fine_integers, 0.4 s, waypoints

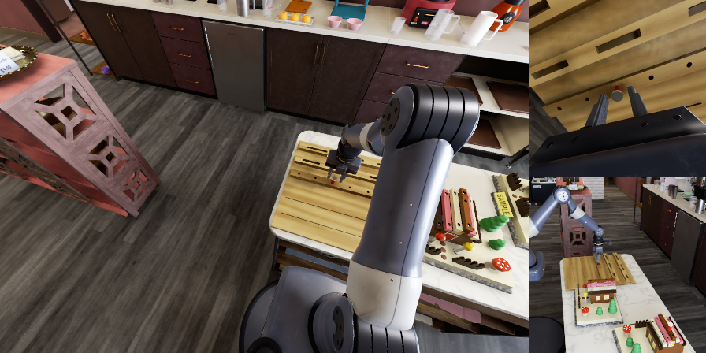R 548 94 69, 0 0 -100, -1 -100 0, 38. Base. Camera 8 180 752, 53 21 -82, 37 -93 0
54799,9356,6866,31388,-123,42,3755,0,0,0

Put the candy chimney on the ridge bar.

54761,9380,5661,31462,-125,-19,1416,-5,-9,3
